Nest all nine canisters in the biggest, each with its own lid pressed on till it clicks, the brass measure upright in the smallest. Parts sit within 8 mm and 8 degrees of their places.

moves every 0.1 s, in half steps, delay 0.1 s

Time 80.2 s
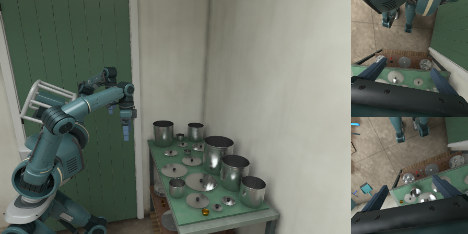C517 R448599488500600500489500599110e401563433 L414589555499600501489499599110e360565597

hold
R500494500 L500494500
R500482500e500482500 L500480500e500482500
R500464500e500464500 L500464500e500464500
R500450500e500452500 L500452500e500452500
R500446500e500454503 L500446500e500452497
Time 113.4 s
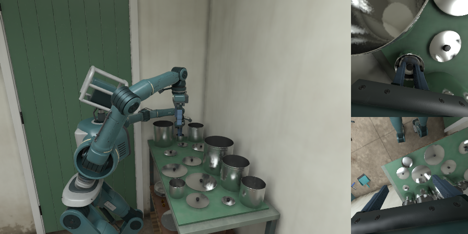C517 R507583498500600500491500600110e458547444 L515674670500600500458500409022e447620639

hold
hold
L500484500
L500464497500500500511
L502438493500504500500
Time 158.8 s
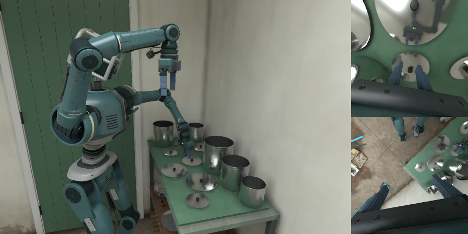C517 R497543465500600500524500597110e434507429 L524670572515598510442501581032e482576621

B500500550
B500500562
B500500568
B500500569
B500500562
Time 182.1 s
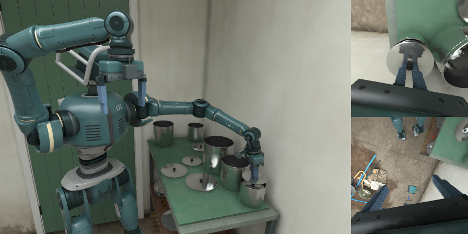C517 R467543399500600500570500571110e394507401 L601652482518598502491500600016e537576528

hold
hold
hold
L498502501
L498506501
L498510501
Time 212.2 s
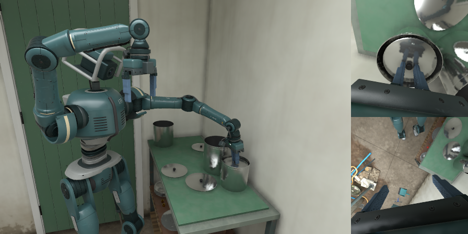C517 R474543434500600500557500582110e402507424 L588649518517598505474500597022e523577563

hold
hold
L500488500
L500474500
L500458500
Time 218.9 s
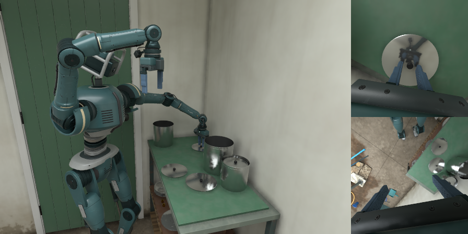C517 R480543473500600500542500591110e411507450 L556681635500600500443500582033e490588632

L500514500
L500506500
L500506500500500500468
hold
hold
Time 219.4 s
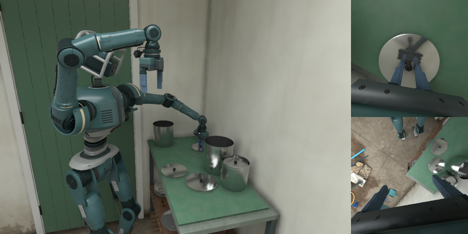C517 R480543473500600500542500591110e411507450 L556682635500600500442500582019e491589632

hold
hold
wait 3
L500488497
L498466494e490470517
L495436484500502500500
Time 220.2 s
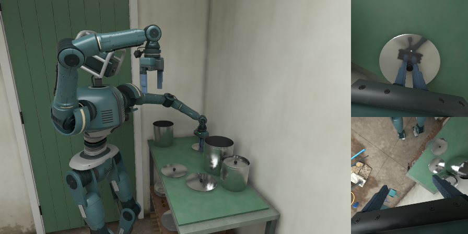C517 R480543473500600499542501591110e411507450 L556679634501600500443500582016e490587633

L489416471
L487410458500504500500
L486414451498506501500
L485418442498508501500
L481422437500508500500
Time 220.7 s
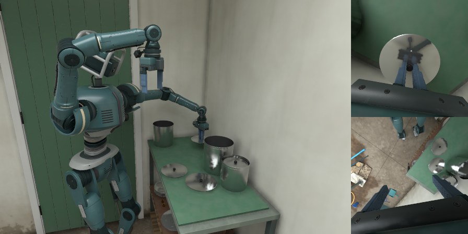C517 R480543473500600499542501591110e411507450 L552657623501600500446500584016e483577641

L481424433500508500500
L481428433500508503500
L481428427500510503500
L480432425500510500500
L480438428500508500500
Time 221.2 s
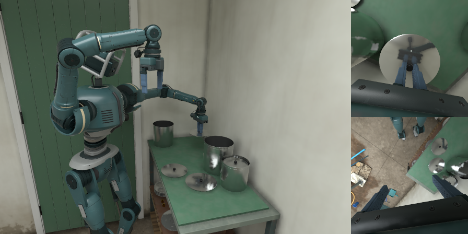C517 R480543473500600500542500591110e411507450 L547636604501600500454500589016e482574642

L481442433498508501500
L486456446500508503500
L491472464
L494488482500502500500
L498494494
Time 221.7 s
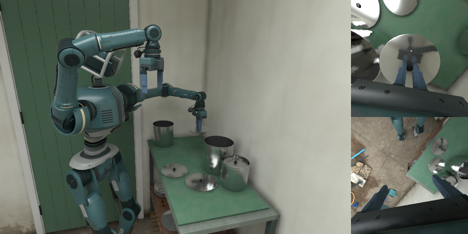C517 R480543473500600500542500591110e411507450 L544628593500600500458500591016e484572640

L500498500
hold
B501499500
B505495497
B511487491
B519479485
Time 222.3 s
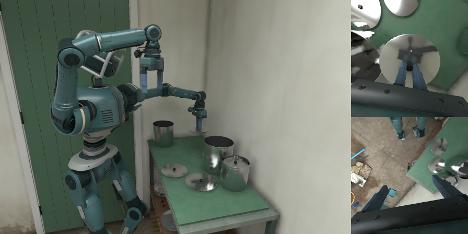C517 R480542471500600499543501590110e411507447 L545628592501600500458501591016e486572636

B525472482
B528469480
B526470481
B522475483
B516481488
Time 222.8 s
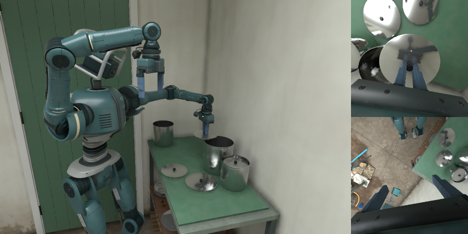C517 R481543444500600500549500587110e410507427 L554628560500600500465500594016e498572611

B509490493
B506494496
B511491493
B520482487
B528474482
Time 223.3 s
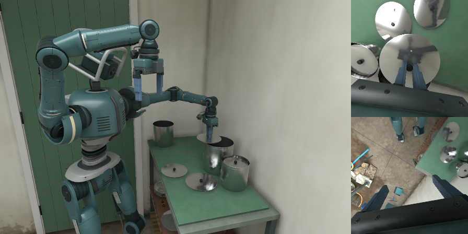C517 R481542438500600499551501586110e410507419 L557628551501600499467501594016e503572600

B532470479
B531471480
B527476483
B518484489
B508493494
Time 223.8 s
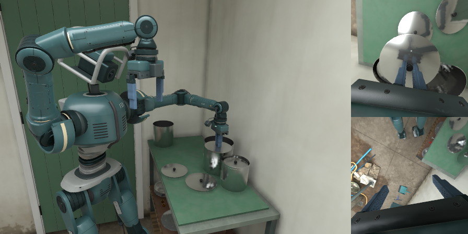C517 R482543411500600500557500582110e409507400 L565628520500600500473500596016e514572575

hold
hold
hold
hold
hold
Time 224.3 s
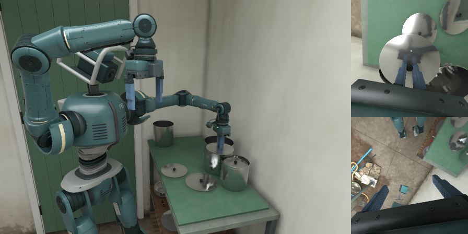C517 R481543410500600500557500582110e409507400 L565628518500600500474500597016e515572574

hold
hold
L519498499
L540496498
L569500497
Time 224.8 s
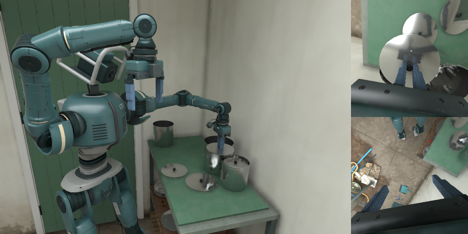C517 R481543410500600500557500582110e409507400 L568628518500600500474500597016e516572572

L585508498
L582520497
L569534497
L543550498
L520558500
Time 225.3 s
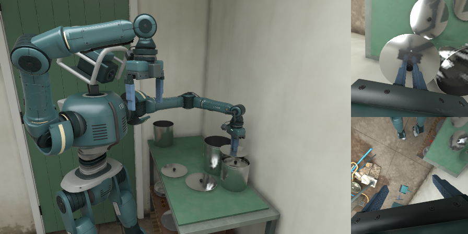C517 R481543410500600500557500582110e409507400 L587634517500600500474500597016e524574558

L507554502
L503538500
L500520500
hold
L500500500
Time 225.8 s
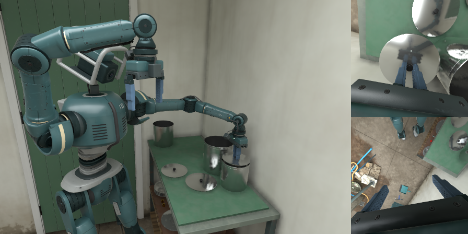C517 R481543410500600500557500582110e409507400 L588643517500600500474500597016e525577557

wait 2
L500502500
L499506498
L500512500
L500516500
L500518500
